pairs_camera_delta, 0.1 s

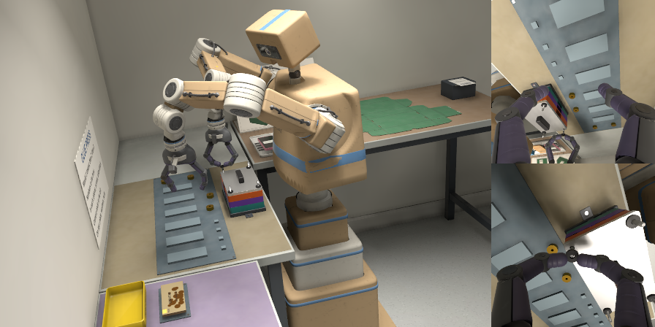R -79 11 1819, 12 91 39, 94 2 -34, 11, tips 0 -15 130, 0 12 131. L -169 68 1513, 14 79 60, -99 8 13, 68, tips 0 43 146, 0 -42 147. Base. Camera 810, -12 -91 -39

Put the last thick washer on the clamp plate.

R: position x=+2 y=+12 z=+5 rotation rx=-0.1 ry=+0.0 rz=+0.0 grip=-11 thumb thumb_x=+0 thumb_y=+3 thumb_z=-2 index index_x=+0 index_y=-5 index_z=-3 | L: position x=+0 y=+0 z=+0 rotation rx=-0.1 ry=+0.0 rz=+0.0 grip=+1 thumb thumb_x=+0 thumb_y=+1 thumb_z=+0 index index_x=+0 index_y=+0 index_z=+0 | base forward=+0 left=+0 turn_left=+0.0
